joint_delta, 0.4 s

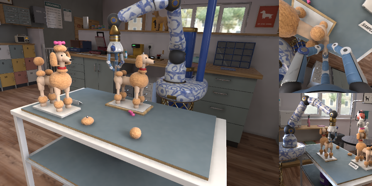R joints -2 25 -52 103 23 66 34, 399 -257 220, 0 5 -100, -3 -100 -5, 9, tips 0 -13 146, 11 6 146, -11 6 146. Torso joints 512. Base. Camera 1176 278 385, -86 -42 -31, -45 89 5

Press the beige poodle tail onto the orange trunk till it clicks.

R502504503505504491498491t500516491i480488486m522489486 B500500500
